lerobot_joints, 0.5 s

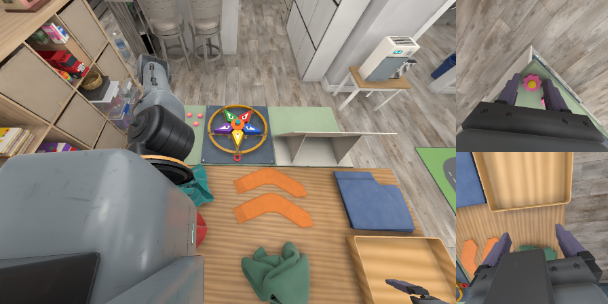R joints 41 -12 9 79 -36 -115 34, 628 -159 221, 14 2 -99, -2 -100 -2, 94. L joints 119 106 123 35 38 39 46, -166 817 15, 0 0 -100, 87 49 0, 50. Torso joints 548. Base. Head 86 63. Camera 165 63 781, 3 45 -89, 100 -7 0
{"right_j1.pos": 40.8, "right_j2.pos": -12.4, "right_j3.pos": 8.6, "right_j4.pos": 79.0, "right_j5.pos": -35.7, "right_j6.pos": -114.7, "right_j7.pos": 33.7, "right_grip.pos": 100, "left_j1.pos": 118.9, "left_j2.pos": 106.4, "left_j3.pos": 123.2, "left_j4.pos": 35.1, "left_j5.pos": 38.2, "left_j6.pos": 39.3, "left_j7.pos": 45.7, "left_grip.pos": 53, "t1.pos": 547.9, "forward.pos": 0.0, "left.pos": 0.0, "turn_left.pos": 0.0, "pan.pos": 85.9, "tilt.pos": 63.0}

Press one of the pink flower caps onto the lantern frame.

{"right_j1.pos": 40.9, "right_j2.pos": -12.4, "right_j3.pos": 8.6, "right_j4.pos": 79.0, "right_j5.pos": -35.6, "right_j6.pos": -114.7, "right_j7.pos": 33.7, "right_grip.pos": 100, "left_j1.pos": 118.9, "left_j2.pos": 106.4, "left_j3.pos": 123.2, "left_j4.pos": 35.1, "left_j5.pos": 38.2, "left_j6.pos": 39.3, "left_j7.pos": 45.6, "left_grip.pos": 0, "t1.pos": 547.9, "forward.pos": 0.0, "left.pos": 0.0, "turn_left.pos": 0.0, "pan.pos": 85.9, "tilt.pos": 63.0}
